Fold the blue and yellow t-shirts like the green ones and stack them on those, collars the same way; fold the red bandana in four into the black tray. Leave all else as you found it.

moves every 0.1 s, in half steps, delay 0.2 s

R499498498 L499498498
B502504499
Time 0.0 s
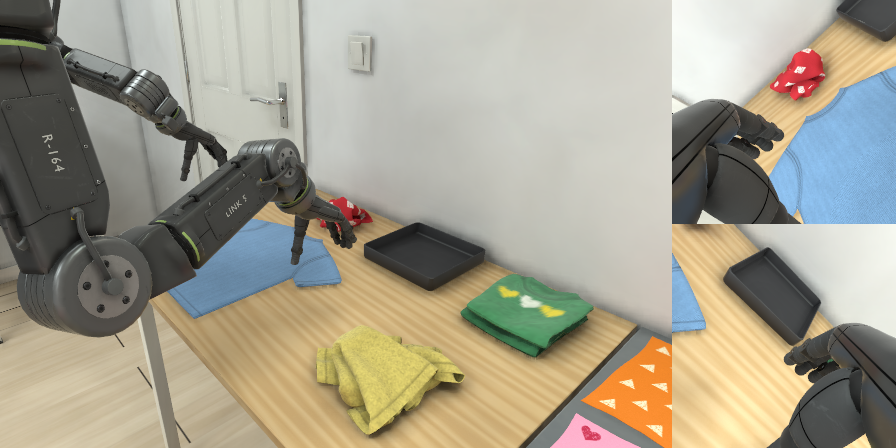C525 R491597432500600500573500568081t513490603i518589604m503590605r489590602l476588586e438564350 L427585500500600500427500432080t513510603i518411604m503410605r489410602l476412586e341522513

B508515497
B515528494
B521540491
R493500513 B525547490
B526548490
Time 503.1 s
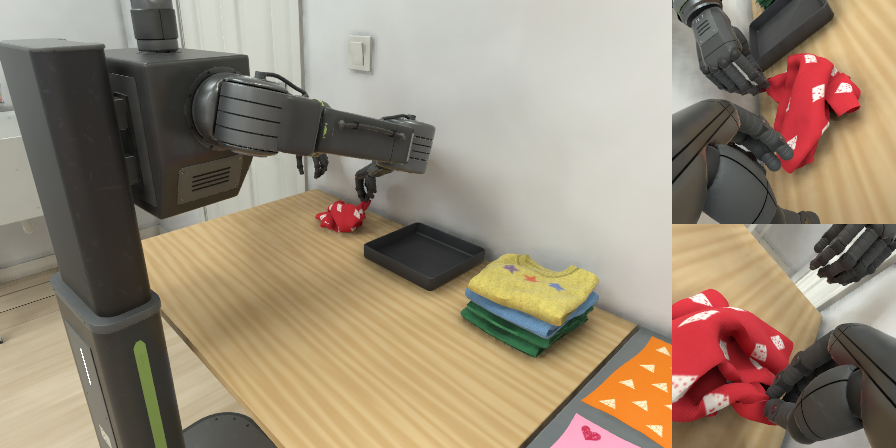C525 R519622552504600508435496576000t514538602i518549606m504549606r489542602l477544592e529560461 L478613582500600500418500558042t513488604i518433605m503433605r489433602l477431592e395559565

R491460486495508506500
R490458486495508506500
R491458486495510506500
R491458484494510508500e514470490
R488456483496510508500
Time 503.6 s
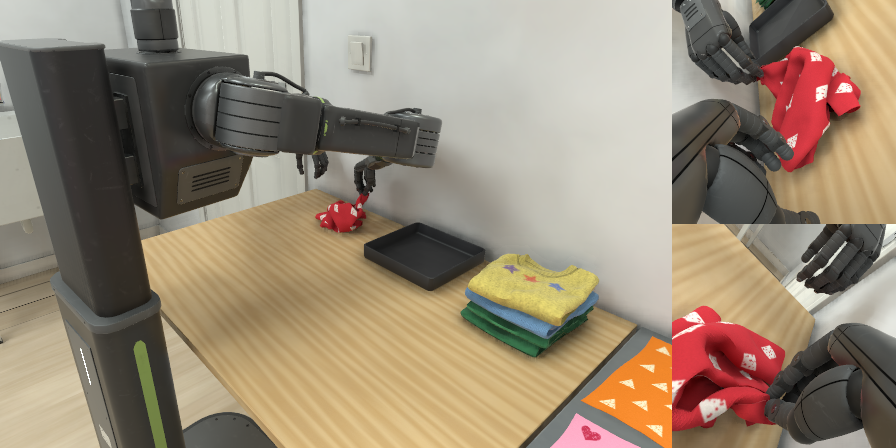C525 R517616551502600506438496579000t514538602i518549606m504549606r489542602l477544592e532557459 L478613582500600500418500558042t513488604i518433605m503433605r489433602l477431592e395559565

R487454479498510507500
R484454476501512504500
R483454472503512503500
R483452472505514503500
R482452470506514505500
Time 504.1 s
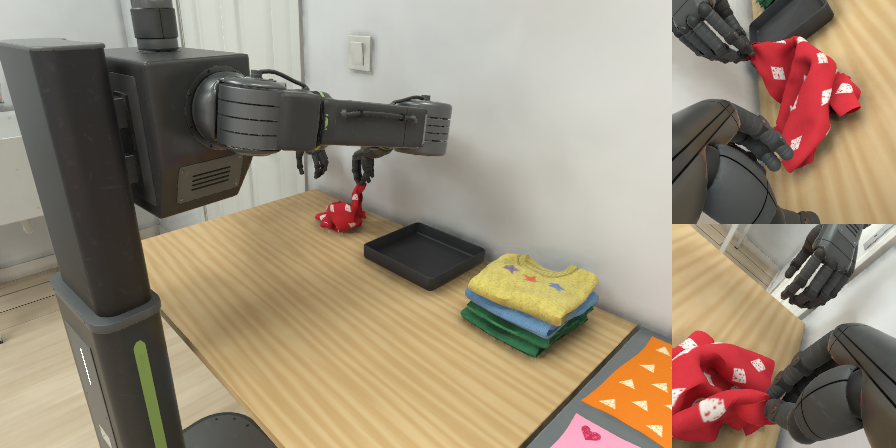C525 R515608547498600504444496583000t514538602i518549606m504549606r489542602l477544592e535550455 L478613582500600500418500558042t513488604i518433605m503433605r489433602l477431592e395559565

R482450468506514505500
R482450468506512505500
R482450468506512505500
R482452470505512503500e515462468
R482452468505514503500
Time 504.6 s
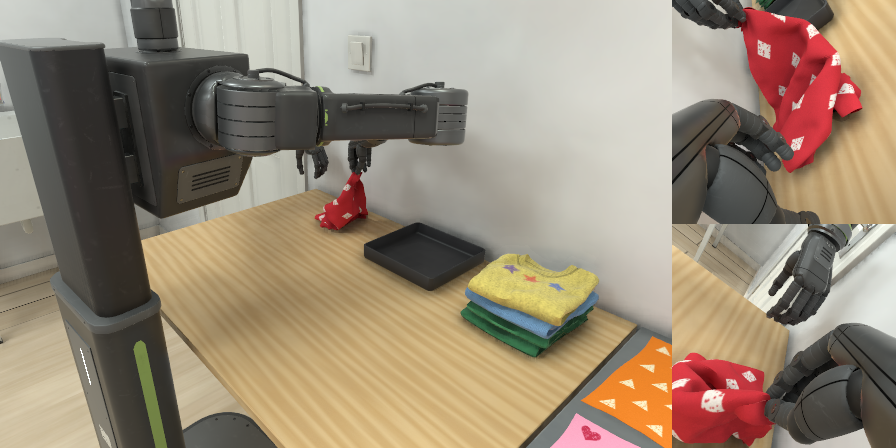C525 R511598542497600508452491588000t514538602i518549606m504549606r489542602l477544592e540544447 L478613582500600500418500558042t513488604i518433605m503433605r489433602l477431592e395559565

R482452468505514503500
R482452468506514505500
R482450468506512505500
R482452470506512505500
R482450470505512503500
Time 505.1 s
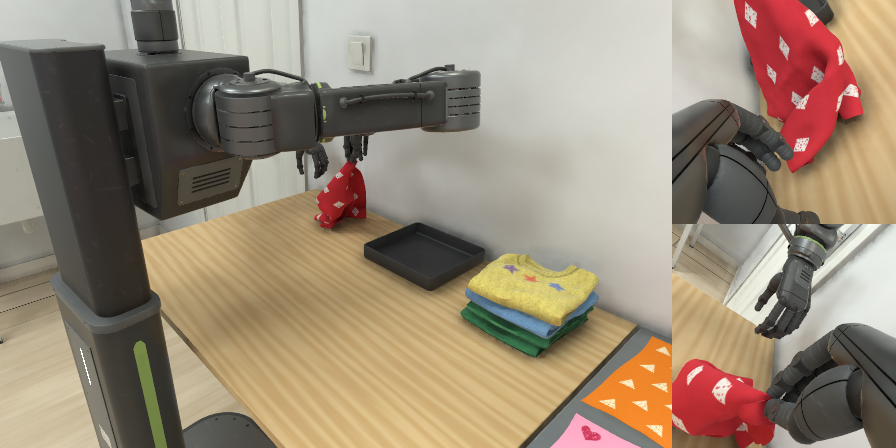C525 R508589537496599512461487591000t514538602i518549606m504549606r489542602l477544592e543537441 L478613582500600500418500558042t513488604i518433605m503433605r489433602l477431592e395560565

R482454470505512503500
R487466477
R491480486503506501500
hold
hold
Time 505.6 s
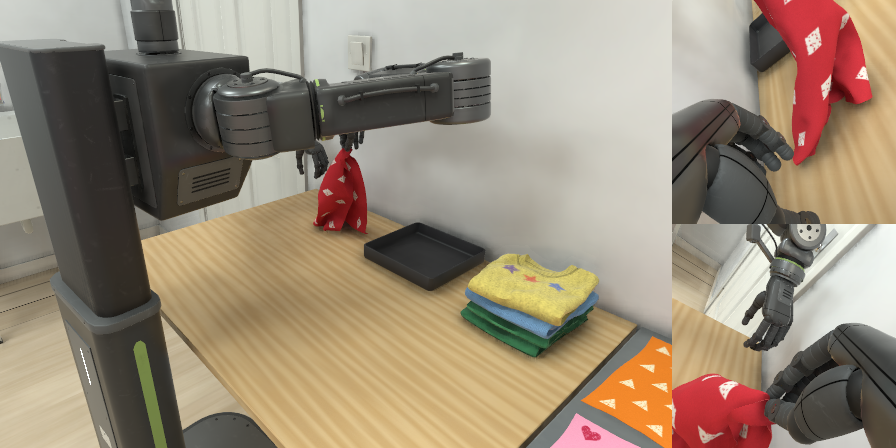C525 R505581532495599516468483593000t514538602i518549606m504549606r489542602l477544592e544532435 L478613582500600500418500558042t513488604i518433605m503433605r489433602l477431592e395560565

hold
hold
hold
hold
hold
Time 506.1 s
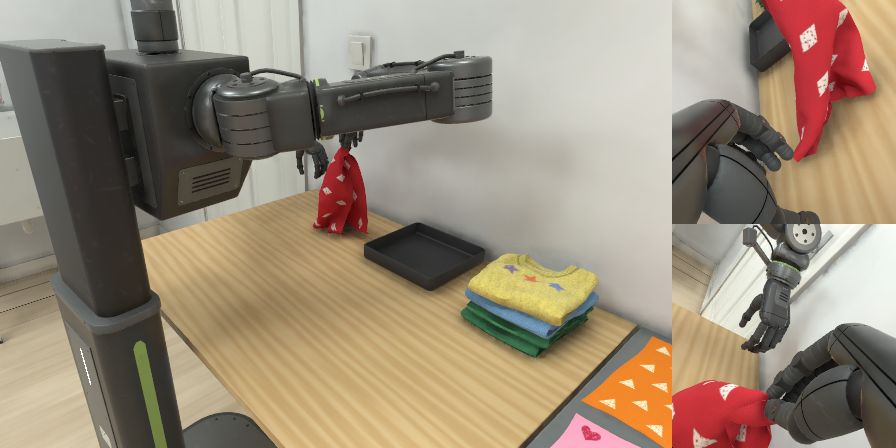C525 R504579531495598517470482594000t514538602i518549606m504549606r489542602l477544592e544532434 L478613582500600500418500558042t513488604i518433605m503433605r489433602l477431592e395560565

hold
hold
hold
R499494498e499492503 L499494498e506494498
R499484498e499482503 L499482498e506482498
R499468498e499468503 L499468498e506468498
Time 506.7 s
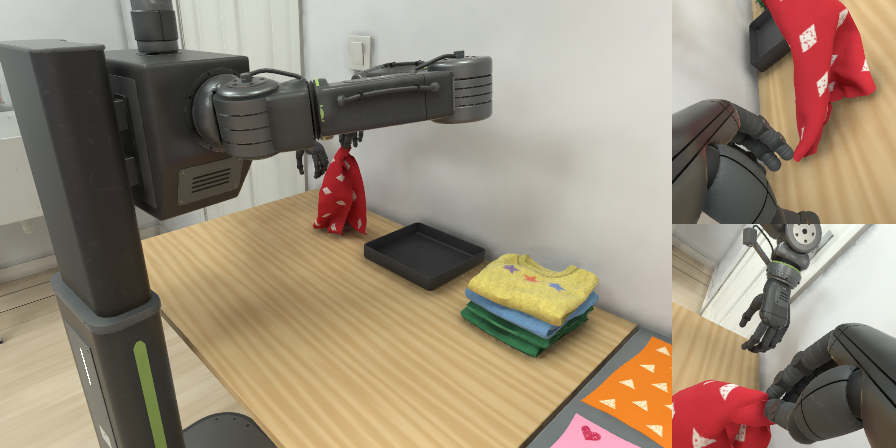C525 R504579531495598517470483594000t514538602i518549606m504549606r489542602l477544592e544532434 L478613582500600500418500558042t513488604i518433605m503433605r489433602l477431592e395560565

R497452497e499454503 L499452496e504454501
R497436497e499446503 L499436496e503446501
R499436496e499444503 L499434496e503444501
R499438498e501446502 L499438498e504446501
R499446498e501448502 L499446498e506448500
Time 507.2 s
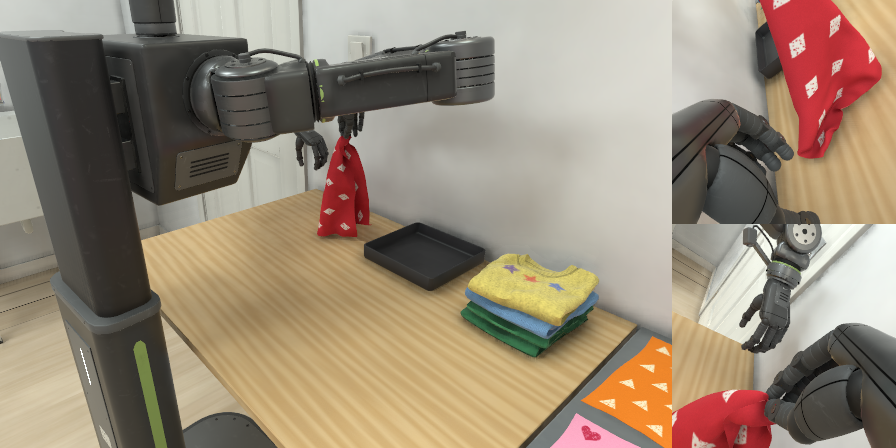C525 R504571531495598517470483594000t514538602i518549606m504549606r489542602l477544592e544525434 L478605582500600500418500558042t513488604i518433605m503433605r489433602l477431592e395553565

R499446498e501448502 L499446498e506448498
R499442496e501444502 L499442498e506444498
R499438496e501442502 L499438498e504440499
R499436496e499440503 L499436496e504440501
R499442496e499444503 L499440496e504444501
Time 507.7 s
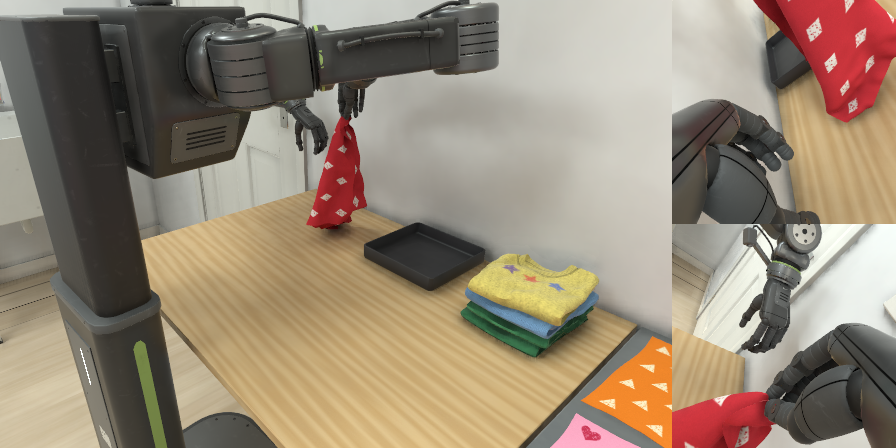C525 R504560531495598517470483594000t514538602i518549606m504549606r489542602l477544592e544514434 L478594582500600500418500558042t513488604i518433605m503433605r489433602l477431592e395543565

R499448498e499448503 L499446498e504448499
R499450498e499450504 L499448498e506450498
R499448498e499448504 L499450498e506448498
R497454499e499450504 L499454496e508450498
R497466497e499462504 L499466496e506462498
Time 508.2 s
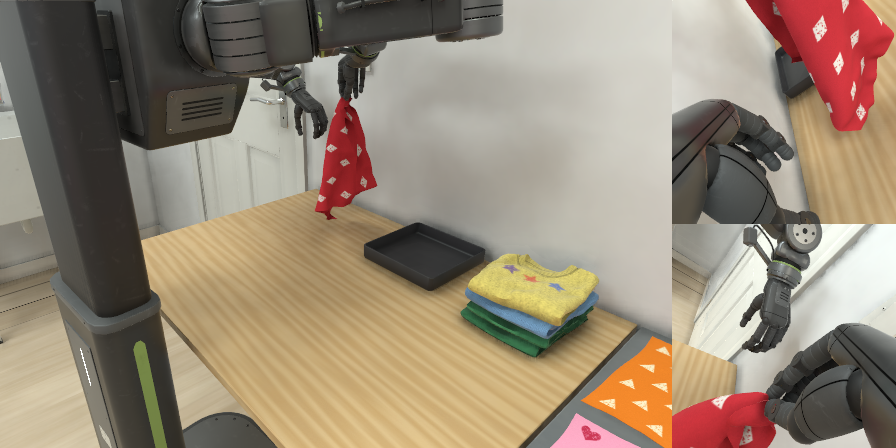C525 R504549531495598517470483594000t514538602i518549606m504549606r489542602l477544592e544503434 L478583582500600500418500558042t513488604i518433605m503433605r489433602l477431592e395531565

hold
hold
hold
hold
hold
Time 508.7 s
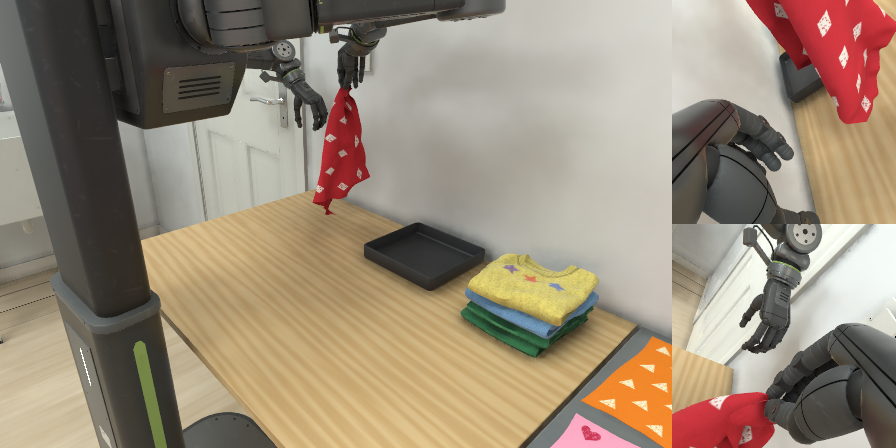C525 R504544531495598517470483594000t514538602i518549606m504549606r489542602l477544592e544496434 L478579581500600500418500558042t513488604i518433605m503433605r489433602l477431592e395525565

hold
hold
hold
B498500499
B488500497
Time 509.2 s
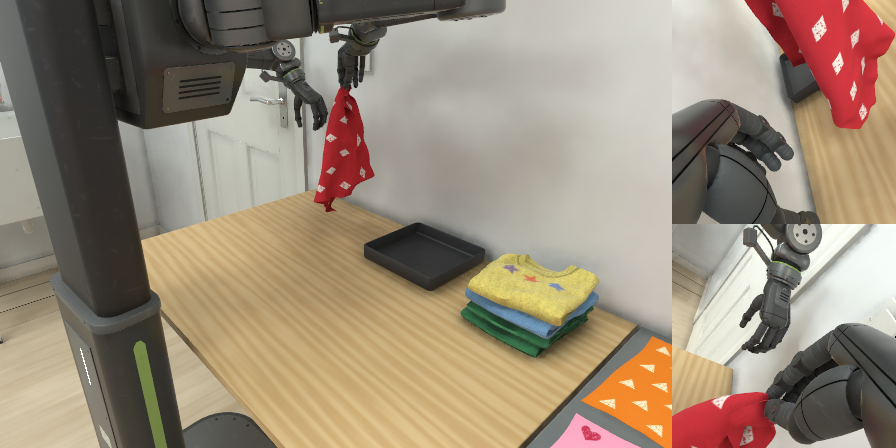C525 R504544531495598517470483594000t514538602i518549606m504549606r489542602l477544592e544496434 L478578581500600500418500558042t513488604i518433605m503433605r489433602l477431592e395524565

B472501493
B459501489
B452501487
R493494490 B452501487
B461501489
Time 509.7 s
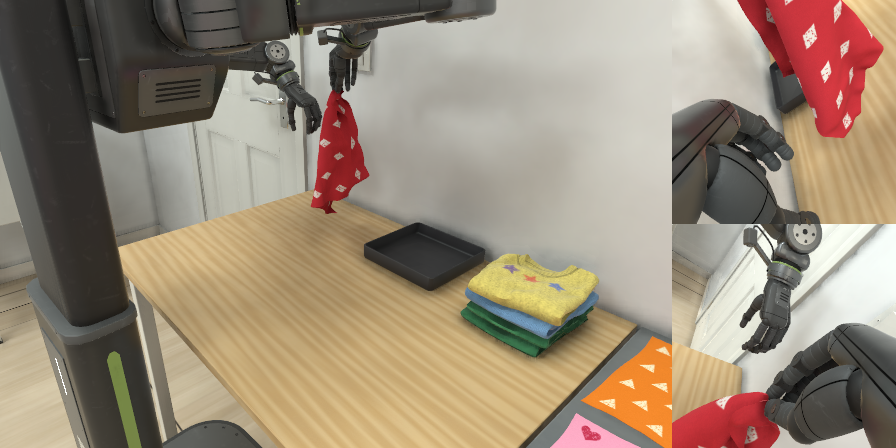C525 R497544520495598517472483594000t514538602i518549606m504549606r489542602l477544592e537496424 L473579571500600500420500560042t513488604i518433605m503433605r489433602l477431592e389524558

B477500494
L510508512
hold
hold
hold
